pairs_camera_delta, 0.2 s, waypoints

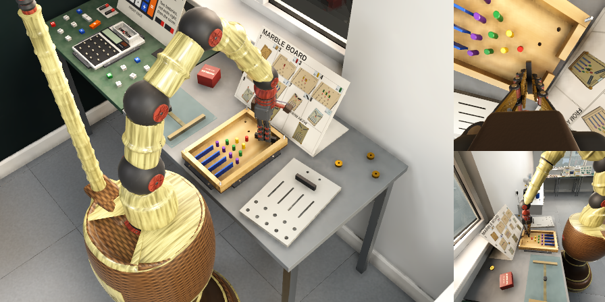R 138 -58 1919, 6 63 77, 36 -73 58, 11. Camera 1499, -5 -64 -77

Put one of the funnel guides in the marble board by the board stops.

position x=+0 y=+1 z=+3 grip=-11
